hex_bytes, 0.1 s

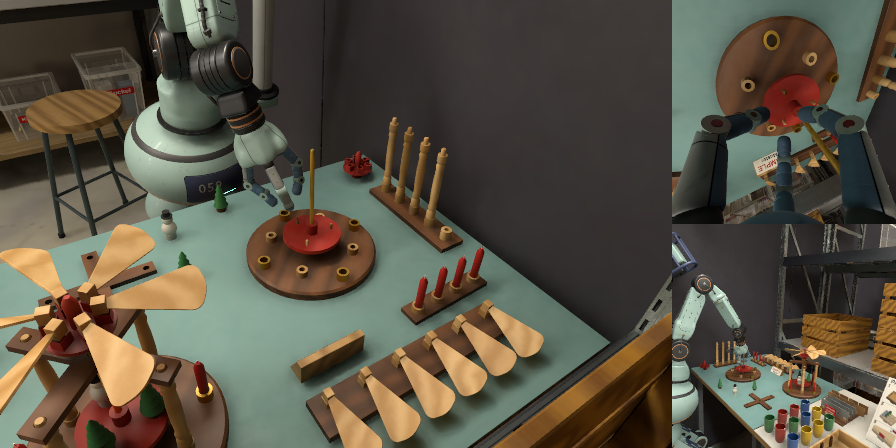R -75 506 716, 37 93 -5, 91 -37 -20, 38, tips 0 -27 147, 24 14 146, -24 14 147. Base. Camera 1432, 2 62 78, 100 -4 0

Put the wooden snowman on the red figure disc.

7F76AE79782982A785BBF800800800800800800800800800800800800
